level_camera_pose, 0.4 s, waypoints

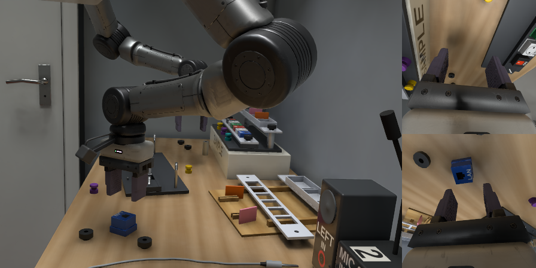R -135 283 739, 0 100 0, -91 0 42, 49. L -19 237 1201, 0 100 0, -96 0 -27, 69. Camera 362, 1 21 98, 100 -6 0
R466571435500600500409500542049 L495559550500600500404500473069

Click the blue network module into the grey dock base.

R466576429500600500410500544049
